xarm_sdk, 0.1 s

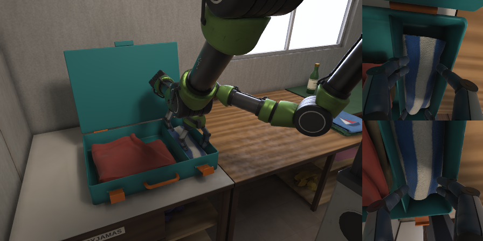R 483 93 85, 0 -4 -100, -4 -100 4, 55, tips 0 -37 146, 12 36 146, -12 35 147. L 662 80 85, 0 -3 -100, -4 -100 3, 55, tips 0 37 146, 12 -35 147, -12 -35 147. Base. Camera -229 485 620, 80 -38 -46, -43 -90 -1
right.set_servo_cartesian([482.5, 92.8, 84.9, 177.7, -0.2, -2.2])
right.set_gripper_position(373)
right.move_thumb(0.0, -36.9, 145.7)
right.move_index(11.5, 35.7, 146.5)
right.move_middle(-11.5, 35.4, 146.9)
left.set_servo_cartesian([662.3, 79.6, 85.4, 178.1, -0.2, -2.5])
left.set_gripper_position(368)
left.move_thumb(0.0, 36.6, 146.0)
left.move_index(11.5, -35.2, 146.9)
left.move_middle(-11.5, -35.2, 146.7)
base.move(0.0, 0.0, 0.0)

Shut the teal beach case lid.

right.set_servo_cartesian([482.6, 93.6, 90.2, 177.7, -0.1, -2.3])
right.set_gripper_position(419)
right.move_thumb(0.0, -40.9, 145.7)
right.move_index(11.5, 39.7, 146.5)
right.move_middle(-11.5, 39.4, 146.9)
left.set_servo_cartesian([661.7, 80.8, 90.3, 178.1, -0.1, -2.5])
left.set_gripper_position(412)
left.move_thumb(0.0, 39.4, 146.0)
left.move_index(11.5, -39.2, 146.9)
left.move_middle(-11.5, -39.2, 146.7)
